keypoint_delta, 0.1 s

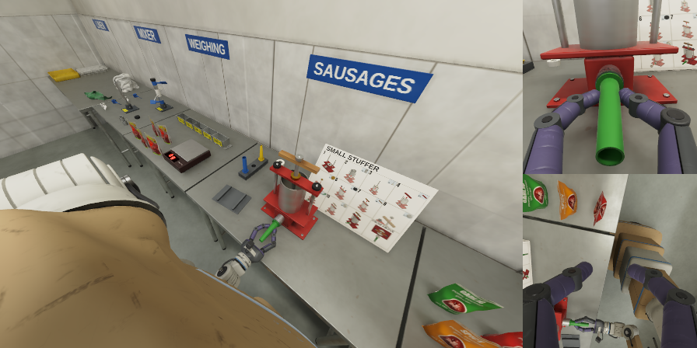R 411 324 -65, 0 100 -1, -52 -1 -85, 38, tips 0 -27 146, 0 27 147. L 37 669 344, 65 1 76, 76 1 -65, 17, tips 0 17 146, 0 -17 146. Base. Head 40 45. Camera 730, 0 71 71, 100 0 0

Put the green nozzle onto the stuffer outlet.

R500500500502500504498500496t500500500i500500500 L503500504489500510512501490t500489496i500518492 B500500500 E500500
